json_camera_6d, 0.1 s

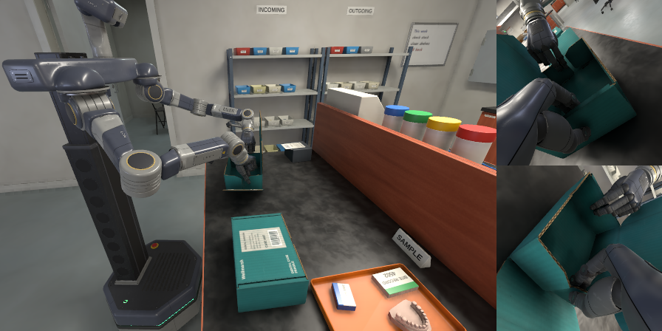R 1 60 934, 32 86 41, 4 -44 90, 0, tips 15 38 124, 27 49 125, 7 51 125, -10 43 56, -22 41 51. L -18 -35 1138, 1 98 21, 4 -21 98, 5, tips 16 -36 124, 23 -56 126, 6 -56 125, -10 -44 57, -22 -42 51. Base. Camera 1337, -2 -90 -44
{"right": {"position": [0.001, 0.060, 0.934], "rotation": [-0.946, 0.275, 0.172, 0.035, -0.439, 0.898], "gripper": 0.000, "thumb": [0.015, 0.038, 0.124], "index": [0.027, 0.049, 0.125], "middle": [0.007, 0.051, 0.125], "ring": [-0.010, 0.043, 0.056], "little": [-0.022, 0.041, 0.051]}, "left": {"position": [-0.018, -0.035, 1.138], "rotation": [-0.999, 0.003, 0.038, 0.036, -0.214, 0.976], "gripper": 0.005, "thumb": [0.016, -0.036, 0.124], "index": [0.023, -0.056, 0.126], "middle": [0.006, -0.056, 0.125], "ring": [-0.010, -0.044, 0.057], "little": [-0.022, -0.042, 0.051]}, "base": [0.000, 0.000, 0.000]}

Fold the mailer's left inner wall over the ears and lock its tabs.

{"right": {"position": [0.000, 0.059, 0.940], "rotation": [-0.947, 0.274, 0.170, 0.034, -0.438, 0.898], "gripper": 0.000, "thumb": [0.018, 0.063, 0.113], "index": [0.020, 0.037, 0.120], "middle": [0.006, 0.042, 0.120], "ring": [-0.010, 0.043, 0.055], "little": [-0.021, 0.041, 0.051]}, "left": {"position": [-0.018, -0.037, 1.144], "rotation": [-0.999, -0.002, 0.032, 0.032, -0.211, 0.977], "gripper": 0.000, "thumb": [0.017, -0.051, 0.119], "index": [0.022, -0.049, 0.122], "middle": [0.006, -0.050, 0.122], "ring": [-0.010, -0.044, 0.056], "little": [-0.022, -0.042, 0.051]}, "base": [0.000, 0.000, 0.000]}
